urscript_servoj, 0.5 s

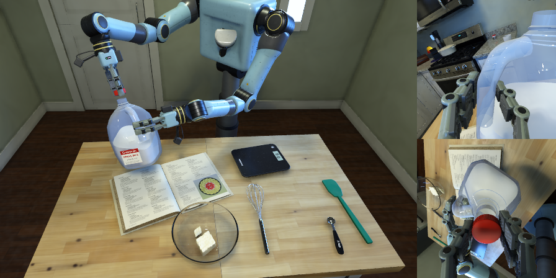R joints 78 -14 34 21 -102 -141, 669 1 331, 6 42 -90, -32 -85 -42, 37. L joints 23 -5 88 42 -35 -67, 698 115 251, 90 -42 -7, -41 -82 -40, 22. Torso joints 583. Camera 1077 775 804, -58 -50 -64, -67 74 3
servoj([1.3675, -0.2363, 0.5970, 0.3662, -1.7771, -2.4685]) # right
rq_move(165) # right
servoj([0.4047, -0.0786, 1.5417, 0.7416, -0.6117, -1.1677]) # left
rq_move(201) # left
set_torso([0.583])

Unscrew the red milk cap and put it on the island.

servoj([1.3651, -0.2306, 0.6370, 0.3717, -1.8143, -2.4589]) # right
rq_move(188) # right
servoj([0.4005, -0.0790, 1.5518, 0.7552, -0.6076, -1.1565]) # left
rq_move(254) # left
